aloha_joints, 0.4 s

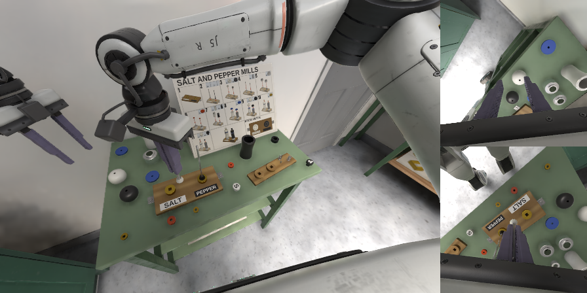R joints 115 2 -104 88 -63 80 -64, 397 52 148, -1 -2 -100, 59 81 -2, 5. L joints 114 49 -116 73 -63 89 -101, 518 337 142, -9 -15 -98, 86 -52 0, 48. Torso joints 359. Base. Camera 148 -17 469, 68 -14 -72, -21 -98 0
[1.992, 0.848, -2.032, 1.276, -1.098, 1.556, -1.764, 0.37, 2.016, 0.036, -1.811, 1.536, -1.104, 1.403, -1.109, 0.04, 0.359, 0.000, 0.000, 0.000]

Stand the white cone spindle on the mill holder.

[1.992, 0.848, -2.032, 1.275, -1.097, 1.556, -1.764, 0.38, 1.969, -0.093, -1.814, 1.374, -1.121, 1.402, -1.120, 0.00, 0.359, 0.000, 0.000, 0.000]
